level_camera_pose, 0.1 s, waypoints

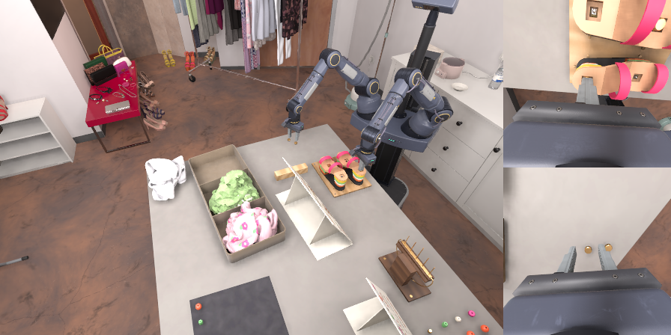R 180 1169 1392, 0 100 0, -74 0 68, 42. L 497 1125 1062, 0 100 0, -31 0 95, 0. Base. Camera 1241, -5 71 70, 100 7 0
R545792598500600500426500568042 L624781516500600500469500595000 B500500500

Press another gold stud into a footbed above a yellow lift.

R545792598500600500427500568042 L625784516500600500469500595000
